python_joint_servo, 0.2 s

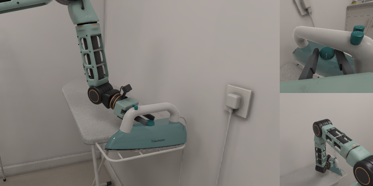R joints 41 64 -2 105 -116 68 -10, 349 -553 946, -20 -95 -26, -98 21 0, 39. Torso joints 256. Camera -284 -718 1210, 92 31 -25, 33 -94 6
arm.servo_j([0.710, 1.117, -0.039, 1.825, -2.032, 1.186, -0.173])
arm.gripper.move(0.039)
torso.move(0.256)

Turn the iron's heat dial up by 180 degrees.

arm.servo_j([0.707, 1.128, -0.023, 1.773, -1.927, 1.199, -0.230])
arm.gripper.move(0.030)
